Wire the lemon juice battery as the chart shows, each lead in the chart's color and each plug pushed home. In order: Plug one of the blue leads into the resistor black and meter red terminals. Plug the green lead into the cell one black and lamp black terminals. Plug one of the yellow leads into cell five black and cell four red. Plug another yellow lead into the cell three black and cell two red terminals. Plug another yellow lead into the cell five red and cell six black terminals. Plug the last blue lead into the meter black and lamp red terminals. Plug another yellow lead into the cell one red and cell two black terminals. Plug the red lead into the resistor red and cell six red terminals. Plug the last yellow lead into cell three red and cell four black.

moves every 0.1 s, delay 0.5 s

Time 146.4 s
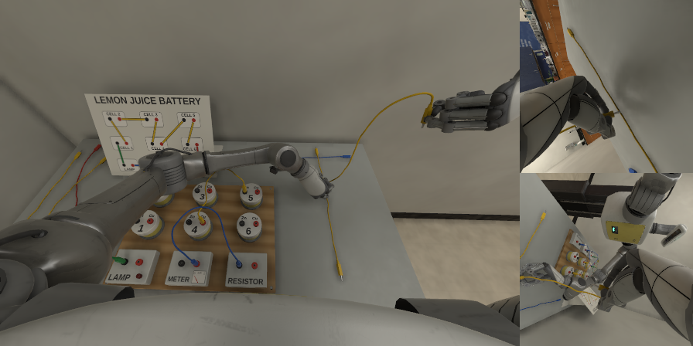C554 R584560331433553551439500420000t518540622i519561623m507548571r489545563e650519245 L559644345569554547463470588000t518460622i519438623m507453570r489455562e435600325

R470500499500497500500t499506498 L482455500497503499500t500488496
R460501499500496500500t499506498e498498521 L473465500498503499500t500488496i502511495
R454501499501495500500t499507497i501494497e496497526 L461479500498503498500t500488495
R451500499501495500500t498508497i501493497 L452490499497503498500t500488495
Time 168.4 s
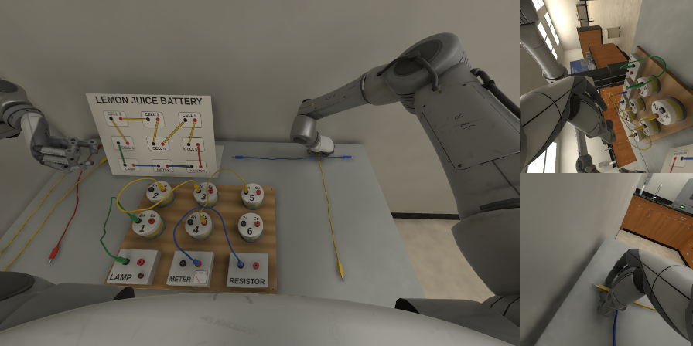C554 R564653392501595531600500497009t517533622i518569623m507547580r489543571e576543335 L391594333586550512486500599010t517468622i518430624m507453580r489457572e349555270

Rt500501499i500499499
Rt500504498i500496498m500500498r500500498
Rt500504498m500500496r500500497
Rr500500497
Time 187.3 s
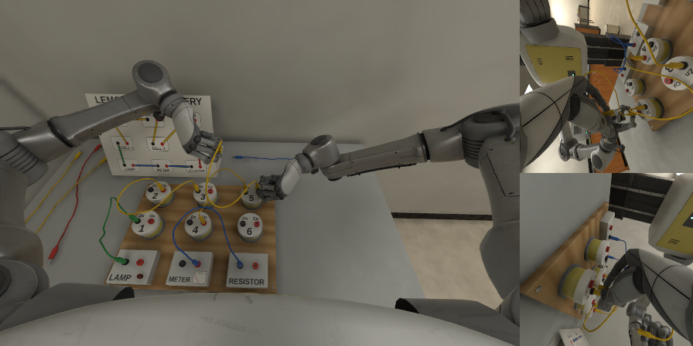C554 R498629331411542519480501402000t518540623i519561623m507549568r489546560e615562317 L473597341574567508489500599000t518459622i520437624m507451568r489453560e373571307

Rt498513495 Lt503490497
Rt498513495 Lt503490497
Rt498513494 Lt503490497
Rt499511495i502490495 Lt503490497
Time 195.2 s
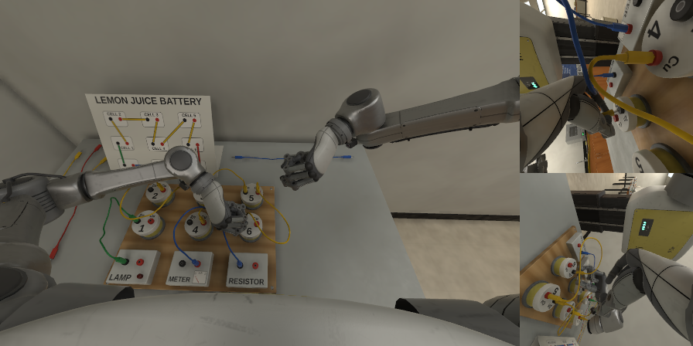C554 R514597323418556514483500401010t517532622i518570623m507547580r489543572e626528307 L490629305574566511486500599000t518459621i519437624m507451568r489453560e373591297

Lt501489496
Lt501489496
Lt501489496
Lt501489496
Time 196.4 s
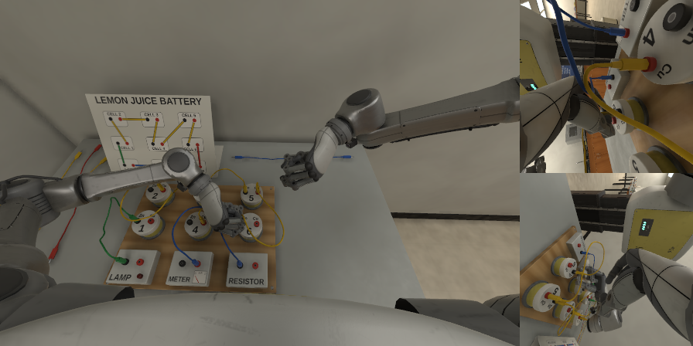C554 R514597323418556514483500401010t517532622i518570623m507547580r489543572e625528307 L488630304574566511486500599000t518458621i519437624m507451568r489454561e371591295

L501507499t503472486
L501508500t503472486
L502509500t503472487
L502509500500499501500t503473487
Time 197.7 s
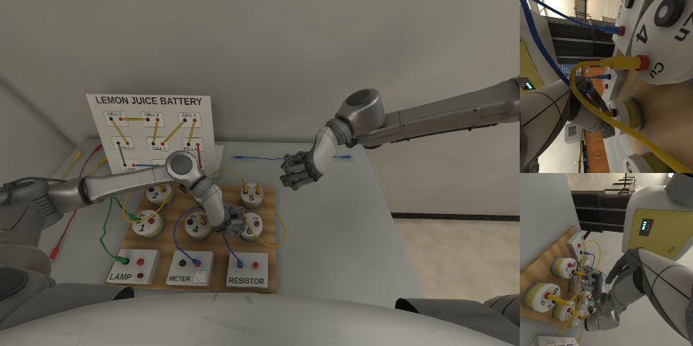C554 R514597323418556514483500401010t517532622i518570623m507547580r489543572e625529308 L489633305574567511486500599000t518459620i519438622m507451567r489453560e372592295

R500483499 L499496499i499493501m500500503r500501507
R500490498 L496492498t500502500i500498500m500500505r500500505
R500495498 L491486497i500501500
L486479496r500500501
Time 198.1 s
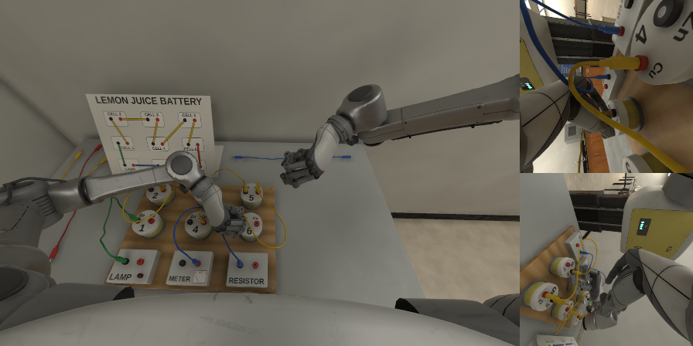C554 R514593323418556514483500401010t517532622i518570623m507547580r489543572e626527307 L489633305573567511485500599000t518460620i519437622m507453573r489455564e372592295

L483472496r500500498
L483464497r500500497
L486456499
L488451500
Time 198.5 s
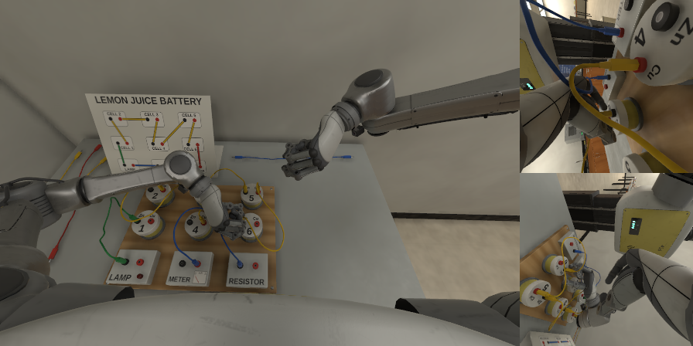C554 R514586323418556514483500401010t517532622i518570623m507547580r489543572e627523304 L488632304574567511485500599012t516469622i518428624m507453578r489457573e372591294

L490448500
L491448499
L492450499
L493459499
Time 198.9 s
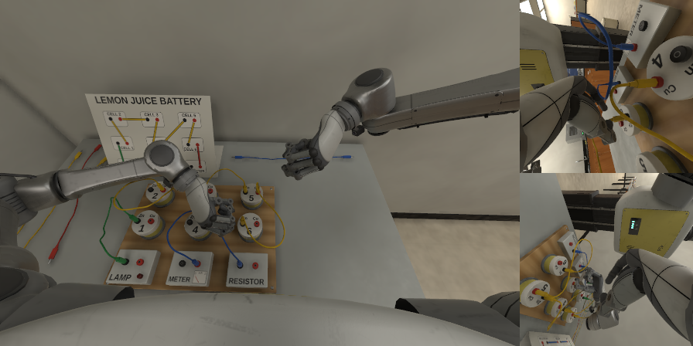C554 R514586323418556514483500401010t517532622i518570623m507547580r489543572e627523304 L481621303573567511485499599010t517468622i518430624m507453580r489457573e365583292

L495472499
L498485500
L500494499
hold
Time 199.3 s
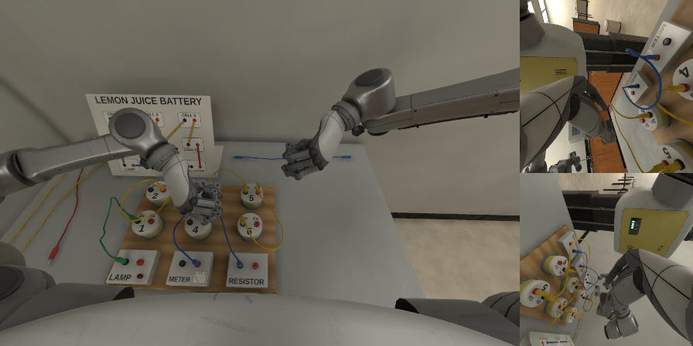C554 R514586323418556514483499401010t517532622i518570623m507547580r489543572e627523304 L476599304573567512485499599010t517468622i518430624m507453580r489457572e361570292

L500499499
hold
hold
B498503494
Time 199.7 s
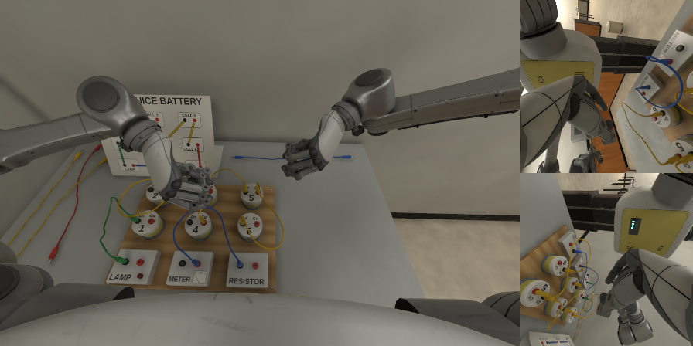C554 R514586323418556514483500401010t517532622i518570623m507547580r489543572e627523305 L474586304573567511485499599010t517468622i518430624m507453580r489457572e359563292

B492510480
B486518462
B481526447
L498499496 B478531438
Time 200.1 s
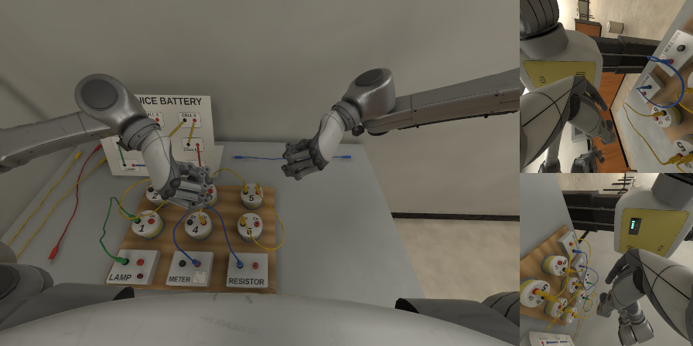C554 R514586323418556514483500401010t517532622i518570623m507547580r489543572e627523305 L473586304573567511485500599010t517468622i518430624m507453580r489457572e359563292

B476532435
R498500500500500499500 B477530437
B481526445
B486520459
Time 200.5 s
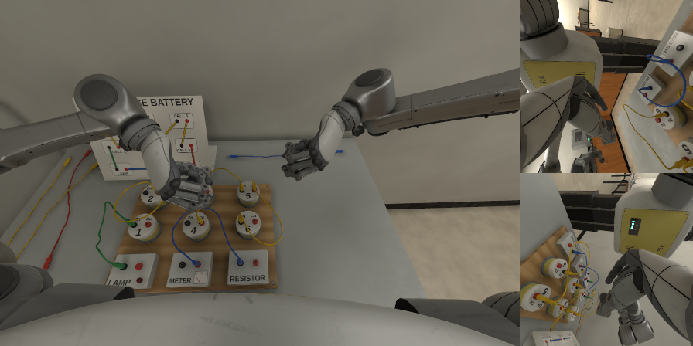C554 R514586322418556513483499401010t517532622i518570623m507547580r489543572e626523307 L473586303573567511485500599010t517468622i518430624m507453580r489457572e358562289

B492512476
hold
hold
hold
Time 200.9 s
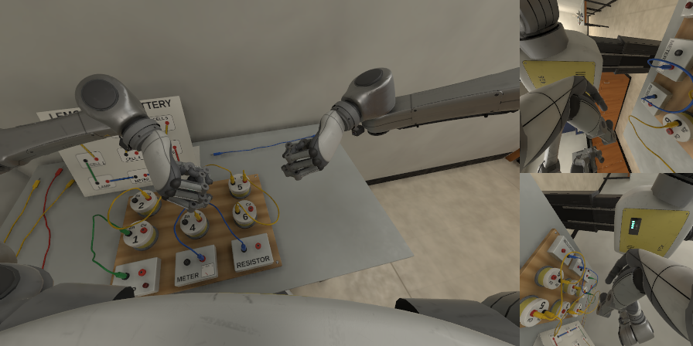C554 R514586323418556514483500401010t517532622i518570623m507547580r489543572e626523309 L474586304574567511485499599010t517468622i518430624m507453580r489457572e359563291

hold
hold
hold
hold
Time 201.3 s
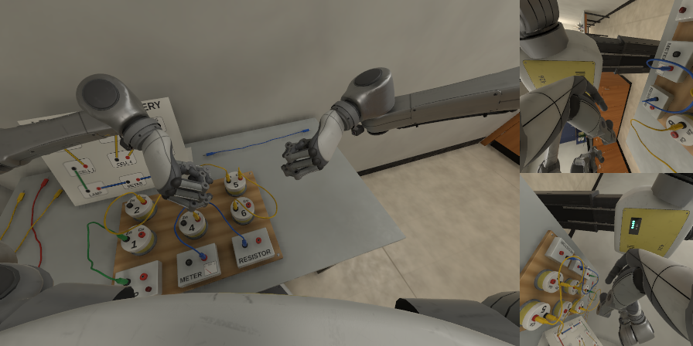C554 R514586323419556514483500401010t517532622i518570623m507547580r489543572e627523305 L474586304574567511485500599010t517468622i518430624m507453580r489457572e360563293

hold
hold
hold
R498501500499502500500
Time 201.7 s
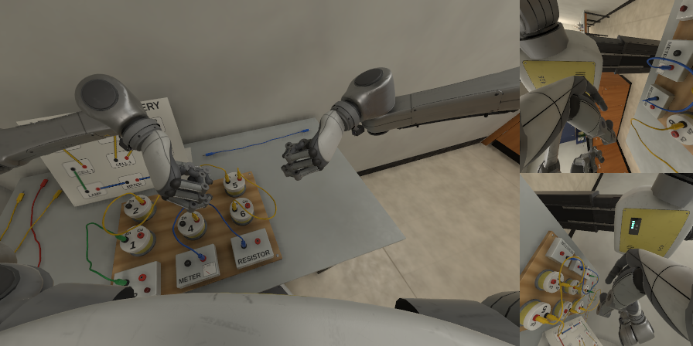C554 R514586323418556514483500401010t517532622i518570623m507547580r489543572e626522305 L474586304573567511485500599010t517468622i518430624m507453580r489457572e359563292

R495503503497505500500
R491506508493509499500
R489508511491512499500
R486509513490513500500
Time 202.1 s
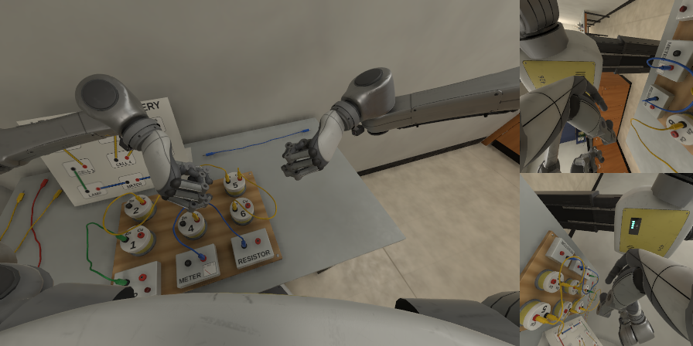C554 R514586323418556514483500401010t517532622i518570623m507547580r489543572e626522305 L473586304573567511485500599010t517468622i518430624m507453580r489457572e359563292

R485510514489514500500
R485510514489515499500
R485510514489516499500
R485508514489516499500
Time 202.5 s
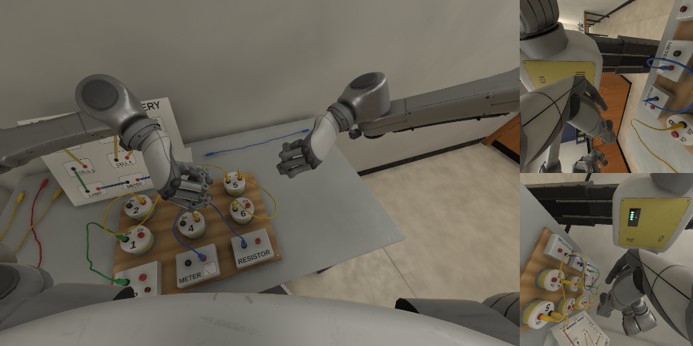C554 R511588326420558517474493404010t517532622i518570623m507547580r489543572e626524306 L474586304573567511485500599010t517468622i518430624m507453580r489457572e359563292

R485508514489515500500
R485507515489515500500
R484507515489516499500
R484507515489516499500
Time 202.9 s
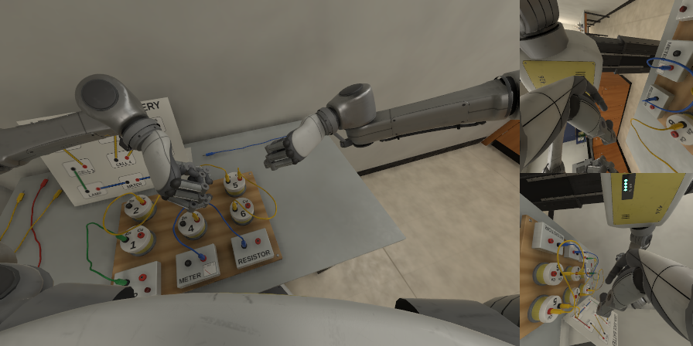C554 R505593333425563523455478413010t517532622i518570623m507547580r489543572e623530310 L474586304573567511485500599010t517468622i518430624m507453580r489457572e359563292

R484507515490515500500
R484507516490515500500
R484506516489515499500
R484506516489516499500
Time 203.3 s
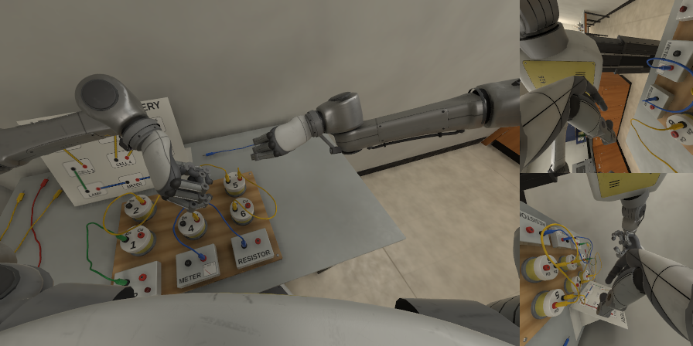C554 R498597340432568528437465431010t517532622i518570623m507547580r489543572e621537313 L474586304573567511485500599010t517468622i518430624m507453580r489457572e359563292

R484507515490516500500
R484507515490515500500
R484506516489515499500
R484506517489516499500
